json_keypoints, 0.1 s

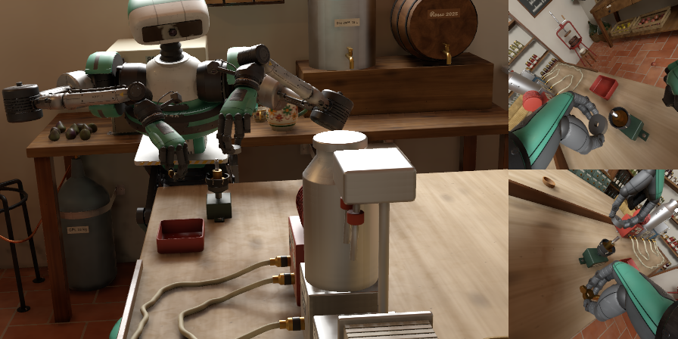R 442 49 74, -1 0 -100, 68 73 -1, 13, tips 16 30 124, 24 59 126, 7 56 125, -10 43 56, -22 42 51. L 539 207 170, 0 0 -100, -94 35 0, 35, tips 15 -22 125, 24 -72 125, 6 -71 125, -10 -42 56, -22 -42 51. Base. Camera 2283 372 640, -95 -6 -29, -6 100 -4
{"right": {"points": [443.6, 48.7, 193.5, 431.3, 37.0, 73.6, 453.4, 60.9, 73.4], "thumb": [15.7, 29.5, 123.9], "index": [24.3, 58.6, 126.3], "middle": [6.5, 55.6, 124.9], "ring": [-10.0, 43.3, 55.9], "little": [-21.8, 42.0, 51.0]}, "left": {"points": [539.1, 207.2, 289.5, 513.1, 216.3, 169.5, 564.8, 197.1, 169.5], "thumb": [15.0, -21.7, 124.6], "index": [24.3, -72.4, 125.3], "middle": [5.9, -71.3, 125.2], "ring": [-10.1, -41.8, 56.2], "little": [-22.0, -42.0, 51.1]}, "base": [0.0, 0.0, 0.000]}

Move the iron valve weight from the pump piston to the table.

{"right": {"points": [443.5, 48.9, 193.5, 435.4, 41.8, 73.5, 449.0, 56.4, 73.4], "thumb": [16.9, 37.1, 122.6], "index": [22.7, 51.2, 124.0], "middle": [6.6, 55.3, 124.8], "ring": [-10.1, 43.0, 55.8], "little": [-21.2, 41.2, 51.8]}, "left": {"points": [535.2, 238.8, 255.6, 516.0, 245.4, 135.6, 553.7, 231.4, 135.6], "thumb": [15.3, -32.9, 122.6], "index": [23.7, -66.6, 124.3], "middle": [5.8, -65.6, 123.4], "ring": [-10.6, -42.7, 55.8], "little": [-21.7, -42.0, 51.0]}}
